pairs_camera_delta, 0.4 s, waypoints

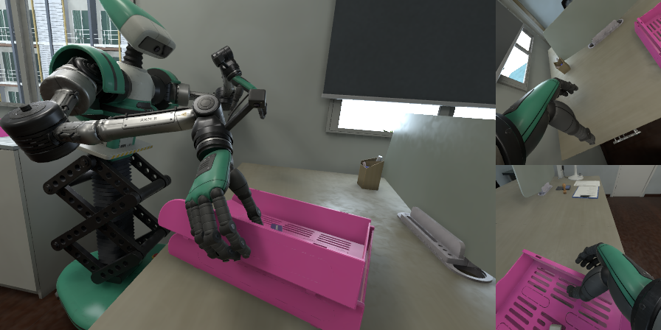R 2 101 344, 51 86 3, -39 26 -88, 51, tips 15 14 124, 21 80 125, 4 80 125, -12 81 122, -27 83 109. L -5 -186 878, -7 97 24, -98 -11 15, 96, tips 15 12 123, 21 -106 124, 4 -106 125, -13 -107 122, -28 -104 102. Camera 287, 7 -97 -24

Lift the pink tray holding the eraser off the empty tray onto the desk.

R: position x=+0 y=+0 z=+0 grip=-12 thumb thumb_x=+0 thumb_y=+6 thumb_z=+0 index index_x=+0 index_y=-7 index_z=+0 middle middle_x=+0 middle_y=-7 middle_z=+0 ring ring_x=+0 ring_y=-7 ring_z=+0 little little_x=+0 little_y=-6 little_z=+0
